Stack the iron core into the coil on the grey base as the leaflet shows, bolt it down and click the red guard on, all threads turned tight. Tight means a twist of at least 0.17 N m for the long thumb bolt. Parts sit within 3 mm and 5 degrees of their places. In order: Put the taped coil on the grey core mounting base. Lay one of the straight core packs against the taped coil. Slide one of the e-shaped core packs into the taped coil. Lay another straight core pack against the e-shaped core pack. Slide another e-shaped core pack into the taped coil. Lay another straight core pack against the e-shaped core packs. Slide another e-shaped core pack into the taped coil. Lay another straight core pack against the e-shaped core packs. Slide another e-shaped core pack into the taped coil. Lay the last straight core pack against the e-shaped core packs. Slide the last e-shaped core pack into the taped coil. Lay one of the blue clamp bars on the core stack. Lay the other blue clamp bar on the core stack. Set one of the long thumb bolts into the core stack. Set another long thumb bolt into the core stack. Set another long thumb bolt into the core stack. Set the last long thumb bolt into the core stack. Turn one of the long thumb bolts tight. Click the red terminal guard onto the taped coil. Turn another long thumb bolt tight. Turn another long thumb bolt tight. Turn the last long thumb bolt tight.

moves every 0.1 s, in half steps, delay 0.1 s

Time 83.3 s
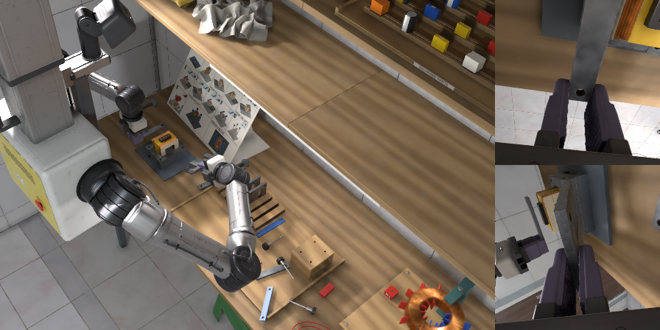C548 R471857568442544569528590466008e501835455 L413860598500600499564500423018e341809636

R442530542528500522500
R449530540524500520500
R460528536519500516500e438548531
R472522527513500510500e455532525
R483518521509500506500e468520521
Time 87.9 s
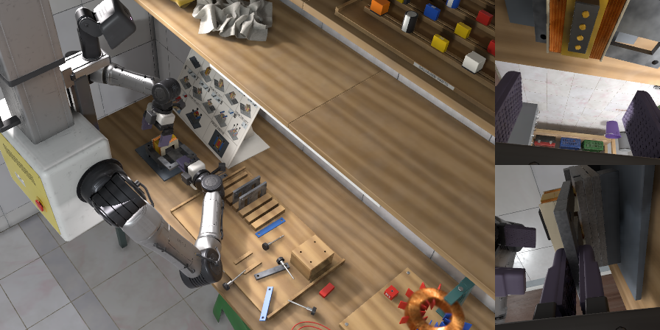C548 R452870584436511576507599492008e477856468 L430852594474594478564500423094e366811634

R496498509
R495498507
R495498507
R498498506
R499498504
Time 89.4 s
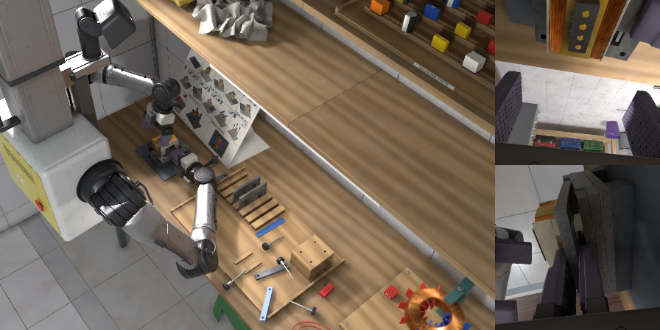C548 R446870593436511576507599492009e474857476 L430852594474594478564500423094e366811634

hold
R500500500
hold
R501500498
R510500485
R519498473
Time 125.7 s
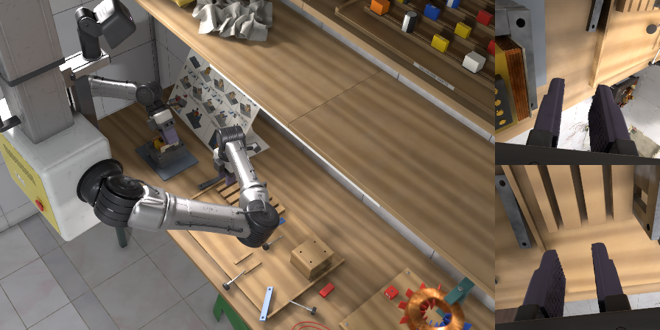C548 R496859553496600498564500423028e516813475 L447856589541578452543437435026e348825628

R541506473504500495500 L536538454528504522500
R522502487 L536538454528504522500
L536538454528504522500
R500500500 L535538456528504522500
L535538456528502522500
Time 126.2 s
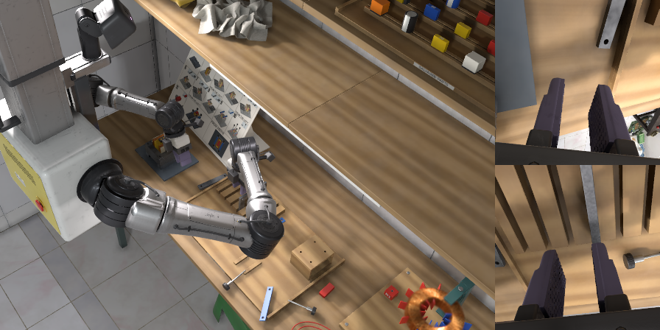C548 R505861547500600500564500423028e517810466 L457866576521594474551467421026e374828623

L532536457527502519500
L529534460525504519500
L523526470519504516500e564494463
L515518480513502512500
L508508490507500505500
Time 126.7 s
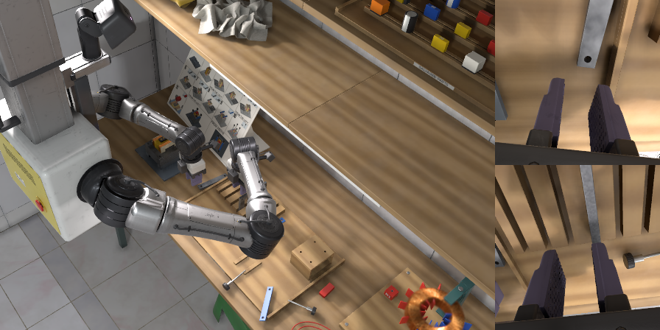C548 R505861547500600500564500423028e517810466 L466876566502600497552496415026e396829611

hold
hold
hold
R520500504 L503516503
R538502507 L505530504500498500500
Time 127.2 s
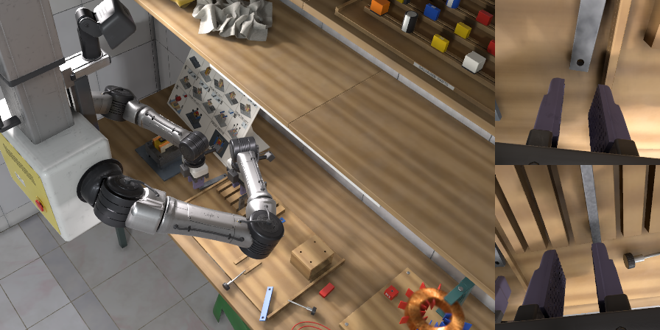C548 R506861547500600500564500423028e517810466 L467877564500600500552500415026e398829609

R546506508 L504534501
R543512506 L502530501
R526522504 L500524500
R507530503 L500518500
R497530501
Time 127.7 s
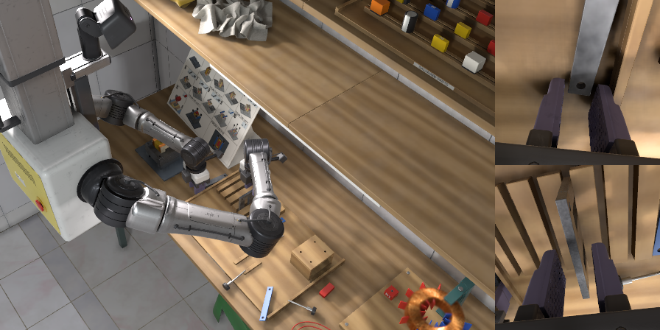C548 R515865549500600500564500423028e517810467 L467885565500600500553500415026e398831607

R498522499 L498502499
hold
R500502500 L500500500
R500500500500500500472 L500500500500500500474
L500500500
hold
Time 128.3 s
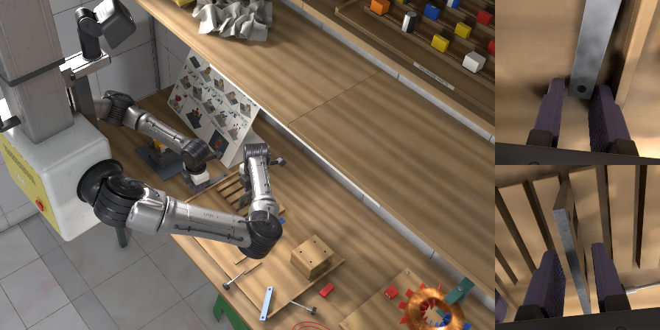C548 R515869549500600500564500423028e517812467 L467886565500600500553500415026e397832607

hold
hold
hold
hold
hold
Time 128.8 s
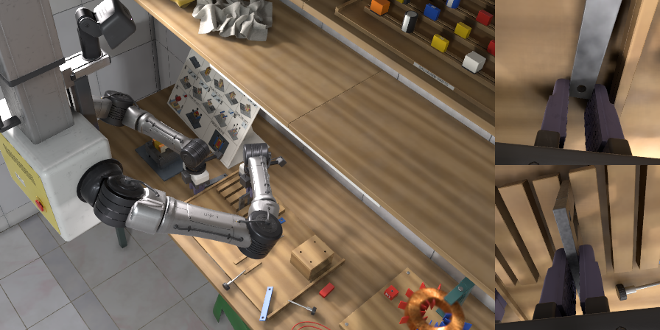C548 R515869549500600500564500423008e517812467 L467886565500600500553500415018e397832607

R500496500 L500496500
R500476500 L500476500
R497454503504500501500 L499452504
R487456512511500509500 L483440517500498500500
R473468519521500517500 L460440529500496500500e469476544
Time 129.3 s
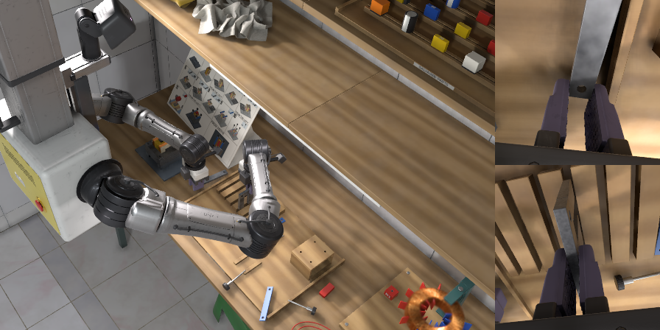C548 R514863549499600502564503423008e517811467 L467879565500600500553500415018e398830608

R459484522526500521500 L436442541500494500500e451474553
R451492526527500524500 L427442548500494500500e436476556
R450496527529500525500 L423446551500496500500e428476555
R450498527530500523500 L421450552502496501500e423474551
R450500527530498523500 L417456555502494501500e416472548
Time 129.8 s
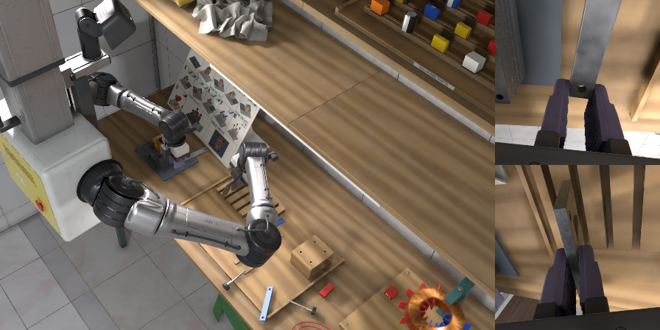C548 R503860556478594527560534428008e516814462 L448863577501600500557499418018e383824622

R448502527529498525500 L413462556499494502500e409470545
R448502529529500525500 L412474557499494502500e397470541
R448500529529500525500 L412486559500494500500
R448502527529500525500 L413498556500494500500
R446504526529500525500 L418508549500494500500
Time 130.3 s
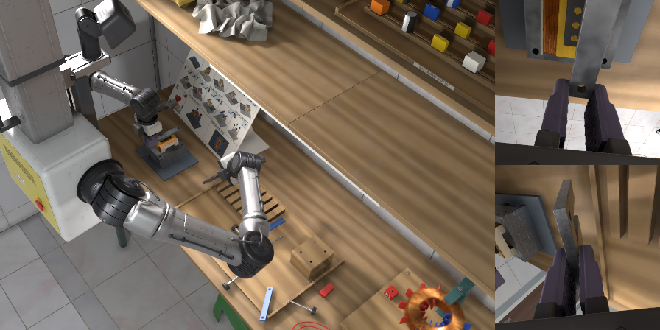C548 R488861563458576550549565442008e511823459 L425856592501600500561499421018e357816633

R448502527530500523500 L436512537500494500500
R448502527530500523500e471540497 L455512525
R451500526529500525500e468542500 L480506513
R451502526529500525500e461546501
R451502526531500525500 L502500501
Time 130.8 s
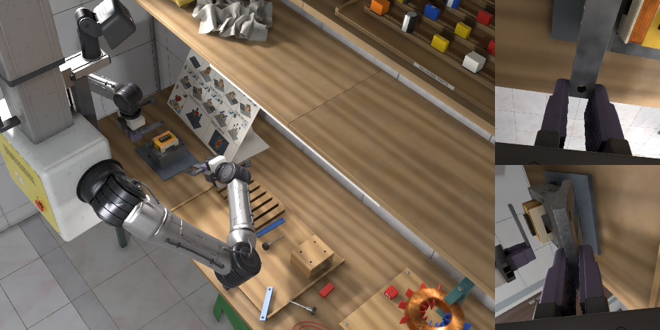C548 R474862570444549567531587463008e503834458 L412858599500600499564499423018e338811635

R451502526529500525500 L500500500
R450506527529500525500
R452506528530500523500
R455506525526500521500
R462508524523500518500
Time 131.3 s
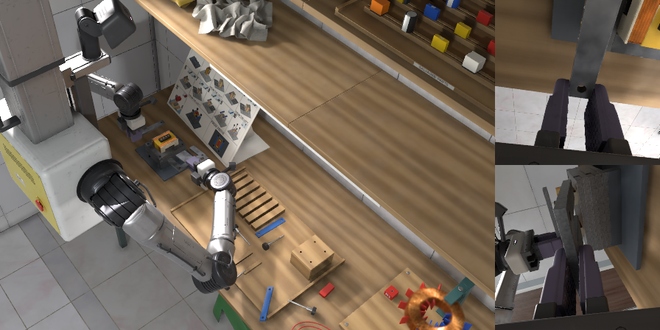C548 R460863577437516576510599488008e487850461 L412859599500600500564500423018e338811635

R471512523516500513500
R477512521510500508500
R482512519
R486514518
hold
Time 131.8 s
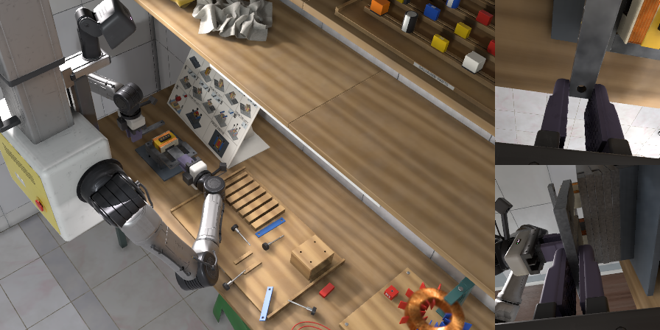C548 R453867583436502577502600498008e475858466 L412859599500600500564500423018e338811635

R497502503
R500498500
hold
L502502501
L514518502
